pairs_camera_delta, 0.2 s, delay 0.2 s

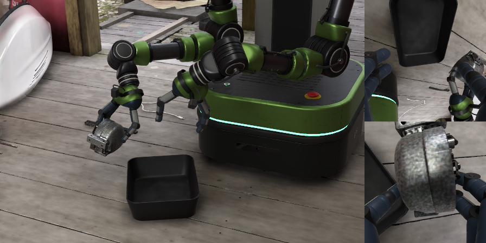R -201 35 1780, -36 93 0, -87 -33 36, 49, tips 0 -36 145, 12 40 146, -12 21 145. L -7 -1 1584, -24 77 60, -97 -20 -13, 92, tips 0 55 145, 12 -54 147, -12 -54 147. Camera 939, -3 -91 -42

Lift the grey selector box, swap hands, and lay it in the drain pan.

R: position x=+98 y=+9 z=-53 rotation rx=+0.7 ry=-19.2 rz=-5.3 grip=-15 thumb thumb_x=+0 thumb_y=+24 thumb_z=-6 index index_x=+0 index_y=-26 index_z=-5 middle middle_x=+0 middle_y=-9 middle_z=-2 | L: position x=-2 y=-1 z=+11 rotation rx=+0.0 ry=+0.0 rz=+0.0 grip=+1 thumb thumb_x=+0 thumb_y=+0 thumb_z=+0 index index_x=+0 index_y=+0 index_z=+0 middle middle_x=+0 middle_y=+0 middle_z=+0
